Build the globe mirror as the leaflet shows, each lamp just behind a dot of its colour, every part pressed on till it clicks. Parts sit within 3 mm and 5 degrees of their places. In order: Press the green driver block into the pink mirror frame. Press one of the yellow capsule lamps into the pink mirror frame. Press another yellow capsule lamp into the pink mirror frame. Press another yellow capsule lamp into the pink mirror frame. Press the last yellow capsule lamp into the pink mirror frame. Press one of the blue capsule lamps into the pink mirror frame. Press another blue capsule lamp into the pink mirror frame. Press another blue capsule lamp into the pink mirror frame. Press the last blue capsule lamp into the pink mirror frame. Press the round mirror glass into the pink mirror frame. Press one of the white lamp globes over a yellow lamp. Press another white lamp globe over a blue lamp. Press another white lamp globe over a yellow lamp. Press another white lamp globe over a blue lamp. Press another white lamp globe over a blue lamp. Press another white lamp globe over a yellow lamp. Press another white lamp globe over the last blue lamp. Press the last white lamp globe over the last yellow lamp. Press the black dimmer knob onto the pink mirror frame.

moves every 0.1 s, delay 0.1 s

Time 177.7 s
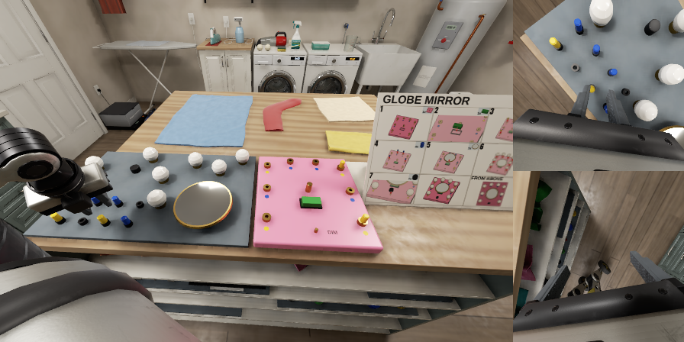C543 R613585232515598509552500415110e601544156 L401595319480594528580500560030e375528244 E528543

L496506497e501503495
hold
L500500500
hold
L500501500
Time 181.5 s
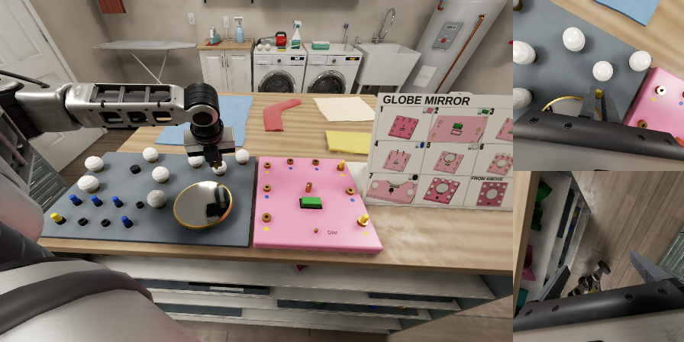C543 R612586232515598509552500415110e601544156 L474589357495594533599501513012e410530322 E528543

L551500520500511500500
L550500520500510500500
L545503517500507499500
L537507514501505499500
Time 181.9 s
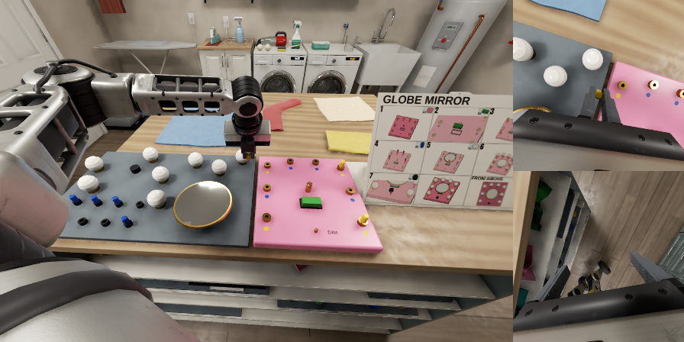C543 R613585232515598509552500415110e601544156 L494589364500594534600501499012e425530328 E528543

L524510510
L512510506
L504507502
L500502501500500500500
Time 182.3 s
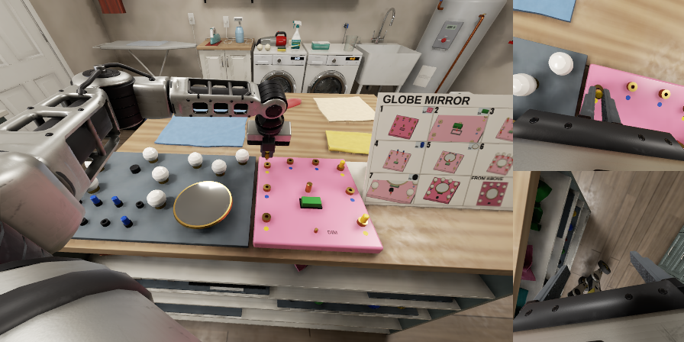C543 R612585232515598509552500415110e601544156 L506593369502594534600500495012e436533331 E528543

hold
hold
L500503500
L500506500
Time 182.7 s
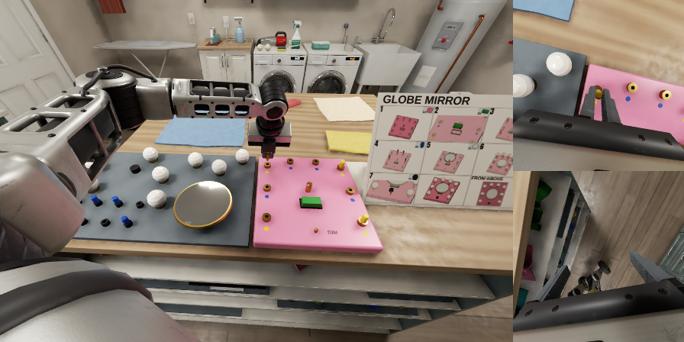C543 R613585232515598509552500415110e601544156 L506594369502594534600500495012e436533331 E528543

L500507500
L500506500
L500505500
L500503500
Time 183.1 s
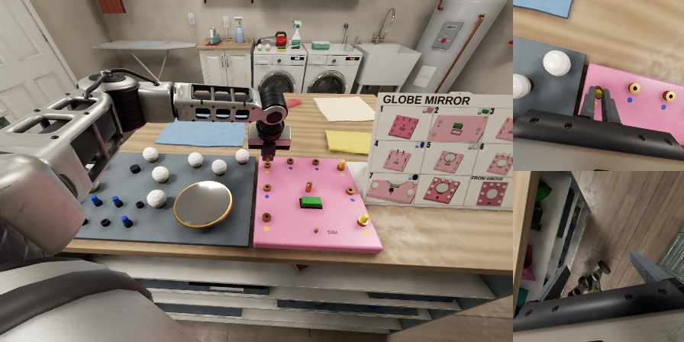C543 R613585232515598509552500415110e601544156 L506597369502594534600500495012e436535331 E528543

L500502500
L500503500
L500503500
L500503500
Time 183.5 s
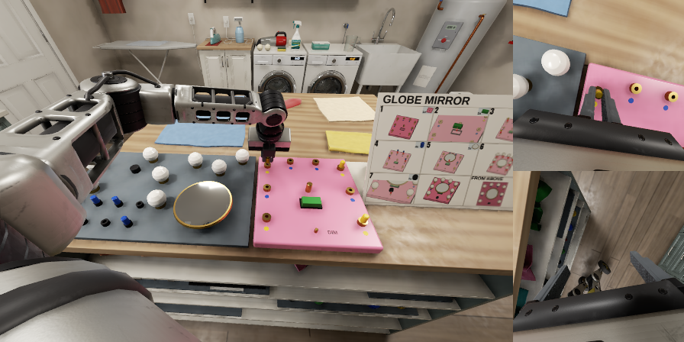C543 R613585232515598509552500415110e601544156 L506598369502594534600500495012e436535331 E528543

hold
hold
hold
L500504500
L500508500
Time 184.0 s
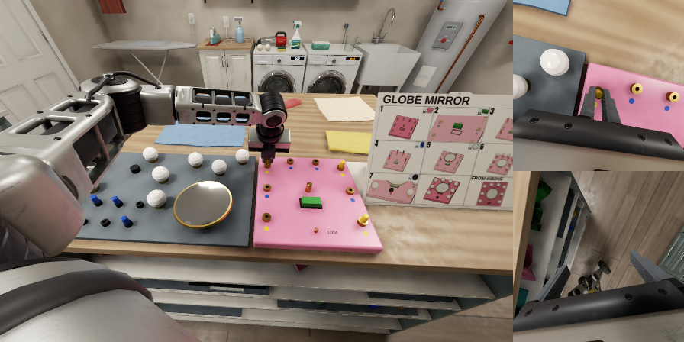C543 R613585232515598509552500415110e601544156 L506599369502594534600500495012e437536331 E528543

L500509500
L499510500
L499512500
L499514500
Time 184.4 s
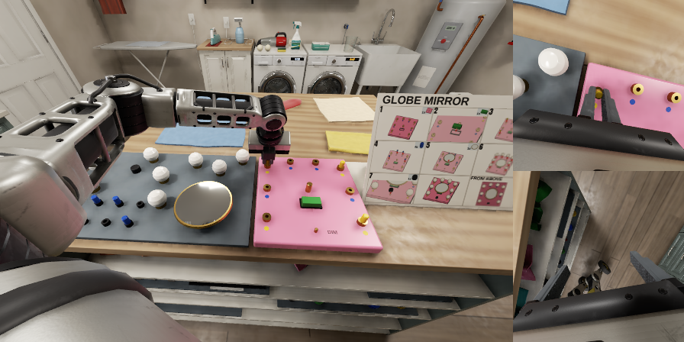C543 R613586233515598509552500415110e601544157 L506600370502593536600500495012e437536332 E528543

hold
hold
L499507500e500499500
L499501500e502496501
L500500500
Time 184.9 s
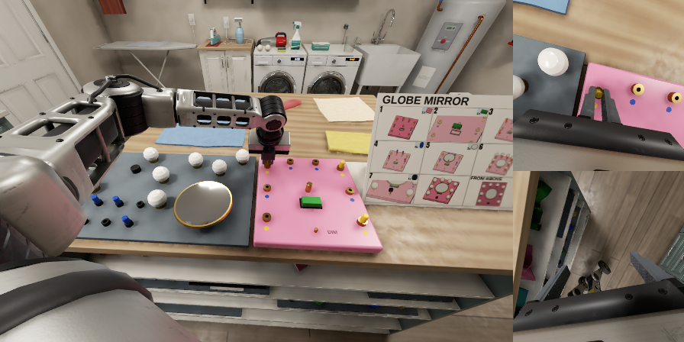C543 R613586232515598509552500415110e601544157 L506600369502594535600500495012e437536332 E528543

L500500500500500500512
hold
hold
hold
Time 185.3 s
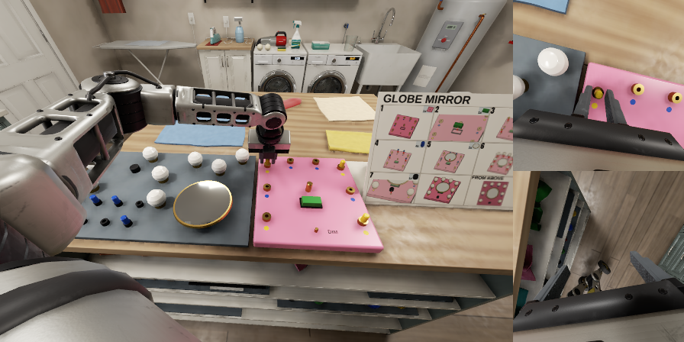C543 R613585232515598509552500415110e601544156 L506599369502594534600500495024e437535331 E528543

L499498499
L498490499
L494481498
L479482493500498500500
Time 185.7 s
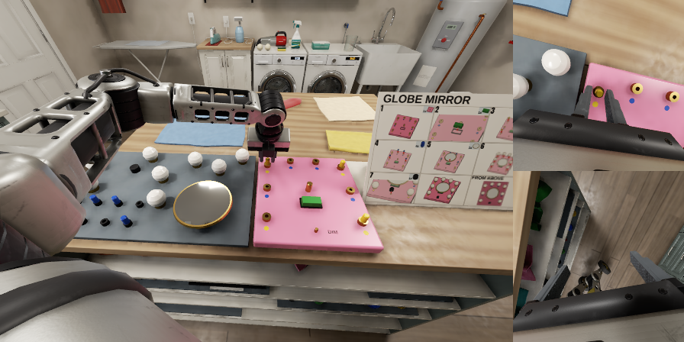C543 R613585232515598509552500415110e601544156 L505596369502594535600500495024e436534331 E528543

L462488487500495500506
L452494484500491500500
L449499482500486500500
L448501481499483501500e462497482
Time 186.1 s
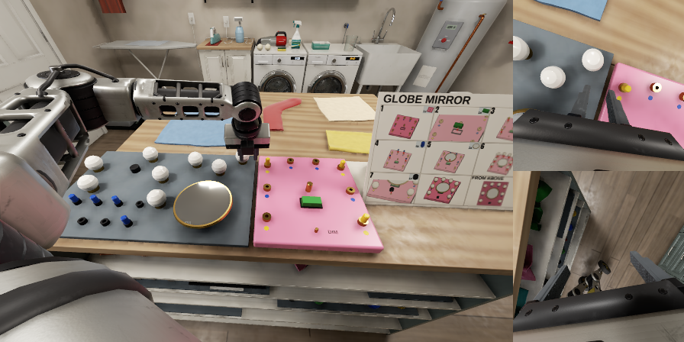C543 R613585232515598509552500415110e601544156 L488591363499594535600500505030e422532327 E528543

L447501481499483501500e462495479
L447501482500483500500
L447501482500482500500
L447500482499482500500
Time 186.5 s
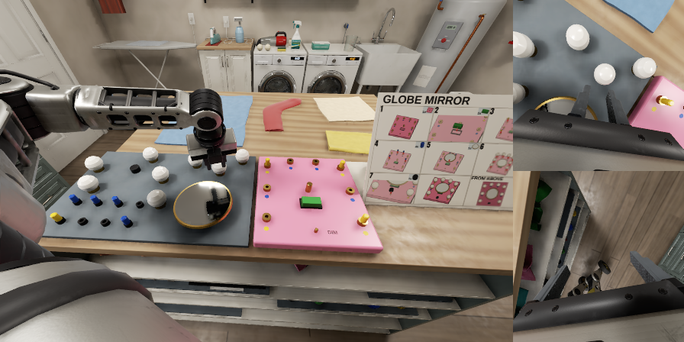C543 R613585232515598509552500415110e601544156 L462592354489594533594499534030e400531314 E528543

L447500481499483500500
L448500481500483501500
L448500481500483501500
L448500481499483500500
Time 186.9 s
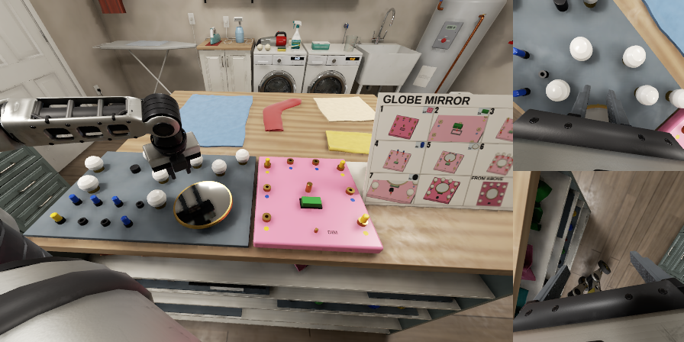C543 R613585232515598509552500415110e601544156 L441592347481594529583500555030e389531302 E528543

L448500481500483500500
L448501481500483500500
L449501481499483500500e484499456
L449500481499483501500e488500457
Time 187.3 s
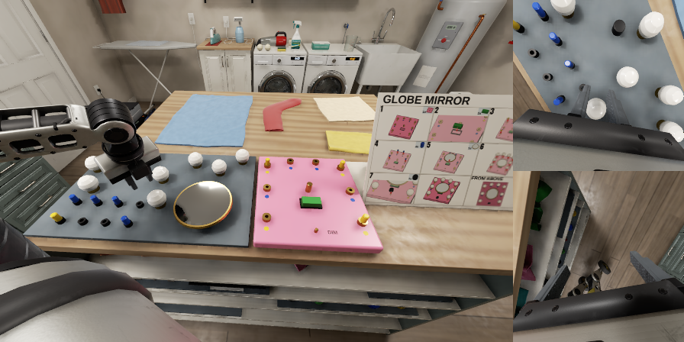C543 R613585232515598509552500415110e601544156 L418592338475594523566499575030e378530282 E528543

L449500481500482501500e491500458
L448500481500482500500e495499459
L448500481500483500500e498499462
L449500481500484500500e500499466
